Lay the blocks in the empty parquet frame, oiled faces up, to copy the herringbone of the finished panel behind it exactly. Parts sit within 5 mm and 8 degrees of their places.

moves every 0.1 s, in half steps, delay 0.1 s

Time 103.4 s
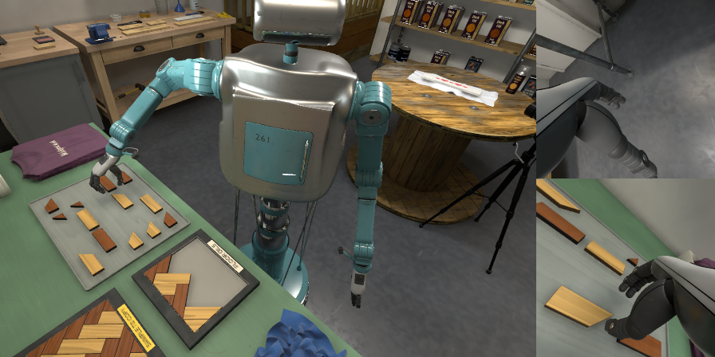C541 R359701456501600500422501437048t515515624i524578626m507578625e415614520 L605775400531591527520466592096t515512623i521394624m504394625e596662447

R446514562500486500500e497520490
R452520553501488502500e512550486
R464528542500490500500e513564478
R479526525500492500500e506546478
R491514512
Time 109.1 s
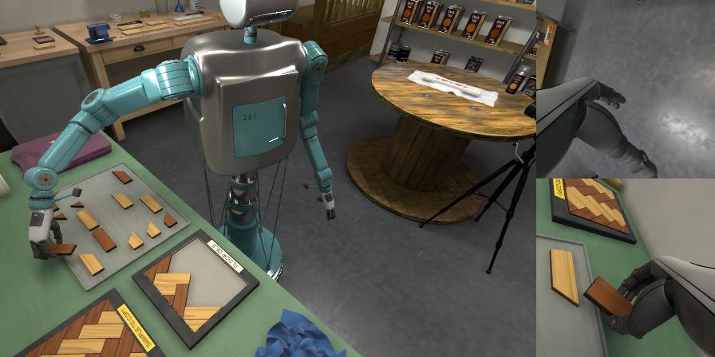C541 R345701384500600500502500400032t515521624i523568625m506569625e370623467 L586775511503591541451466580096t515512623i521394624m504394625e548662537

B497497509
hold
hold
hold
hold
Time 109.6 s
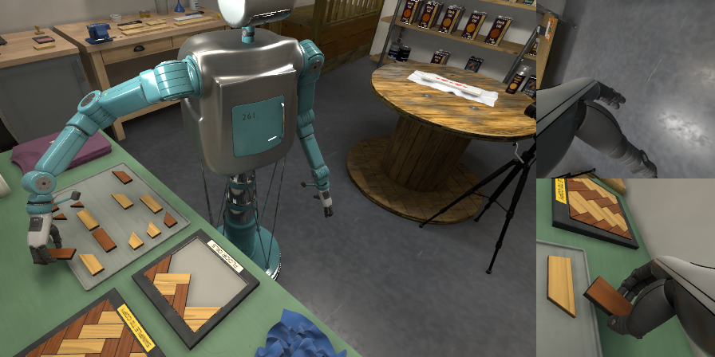C541 R346701381500600500504500400032t515521624i523568625m506569625e369623464 L584775513502591541449466579096t515512623i521394624m504394625e544662540

R518500497500492500500e505508504
R540502493500484500500e514524505
R568500488500472500500e521536505
R593500484502462499500e516526501
R610500481502454499500
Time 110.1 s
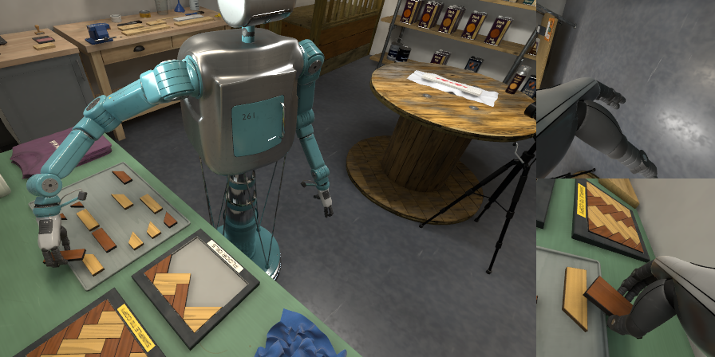C541 R357701379500600499520499402032t515521624i523568625m506569625e372628465 L584775514502591541449466579096t515512623i521394624m504394625e544662540

R619500480500452500500
R622500480500450500500
R622498480500450500500
R622500480500450497500
R622500477500448497500
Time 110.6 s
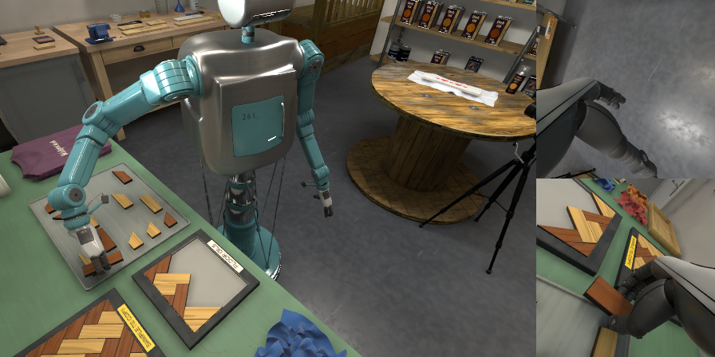C541 R389701374499600500560500420032t515521624i523568625m506569625e372630460 L584775514502591541449466579096t515512623i521394624m504394625e544662540

R622500477500448500500
R622498480500450500500
R622498480502450499500
R622498480500450497500
R621498478499450498500
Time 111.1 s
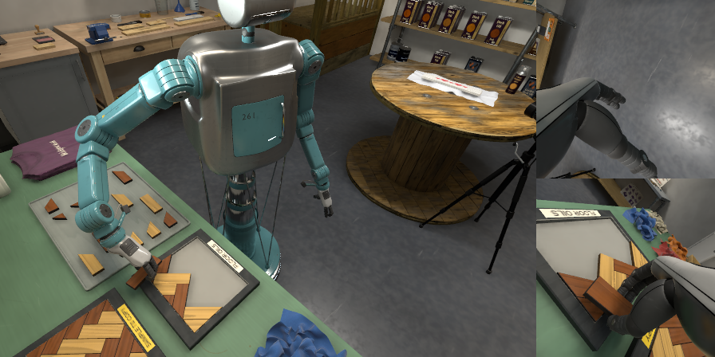C541 R418701369499600500588501452032t515521624i523568625m506569625e374633442 L584775514502591541449466579096t515512623i521394624m504394625e544662540

R621500478499450498500
R615506480500454500500
R603512481502458499500
R579518486500468497500
R555520490499478498500
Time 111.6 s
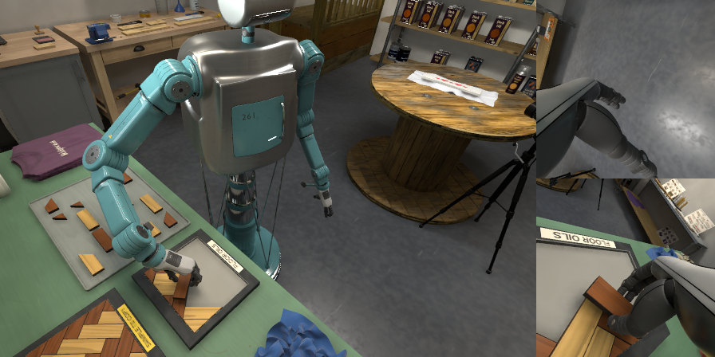C541 R450703363500600500600500497032t515521624i523568625m506569625e388639420 L584775514502591541449465579096t515512623i521394624m504394625e544662540

R528514497500488500500
hold
Rt499506499i500497500
hold
R500502500498502501500
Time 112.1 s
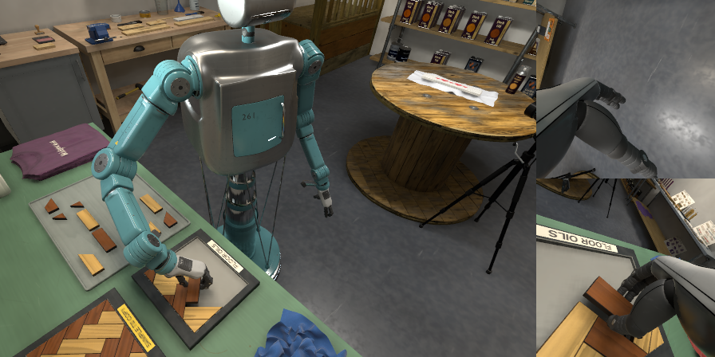C541 R456706362500600500600500505032t515521624i524568626m506569625e395642415 L584775514502591541449466579096t515512623i521394624m504394625e544662540

R504508499496502515500
R508516501497500530500
R510518500496500532500
R507520500497500527500
R504516499499500516500
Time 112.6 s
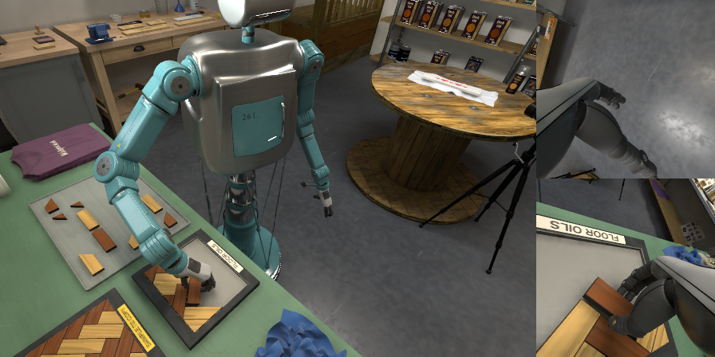C541 R456709362483599498598517504032t514522624i524568626m506569625e397642413 L584775514502591541449466579096t515512623i521394624m504394625e544662540

R503510500
R500504500t501506500
hold
hold
hold
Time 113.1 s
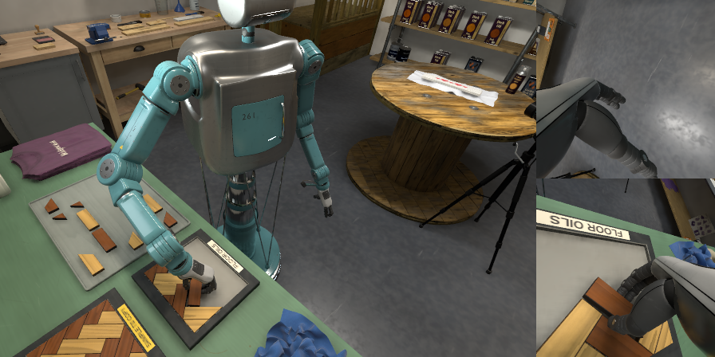C541 R457711362477597498597524504032t514521625i524568626m506569625e400643411 L584775514502591541449466579096t515512623i521394624m504394625e544662540

Rt501504499
Rt500501500i500499500m500499500
R500502500t500499500i500501500m500501500
Rt500499500i500502500m500502500
Rt500499500i500503500m500503500
Rt500498500i500504500m500503500
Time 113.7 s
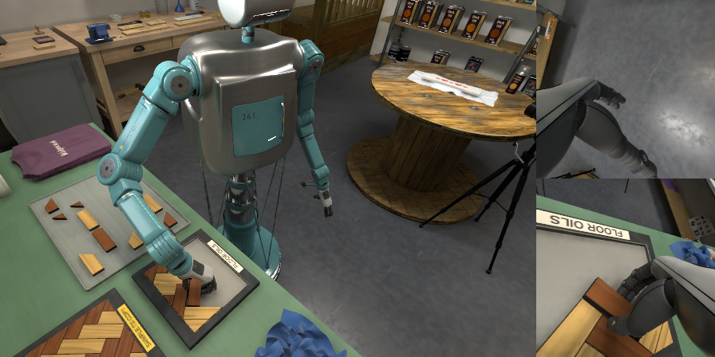C541 R457711362477597498597523504035t514519625i524568625m506570625e400643411 L584775514502591541449466579096t515512623i521394624m504394625e544662540

Rt500495500i500509500m500506500
Rt501496500i500511500m500506500
Rt501499499i500511500m500506500
Ri500510500m500505500
R500502500t500501500i501509501
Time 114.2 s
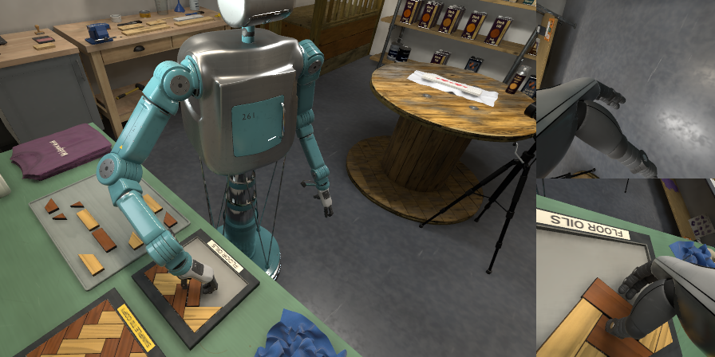C541 R456711362477597498597524504044t515515625i523574625m506575625e400643411 L584775514502591541449466579096t515512623i521394624m504394625e544662540

R493498500i501509501
R484496499m501502501
R485498496m500499501
R487500492i501502500m500498500
Ri500498501
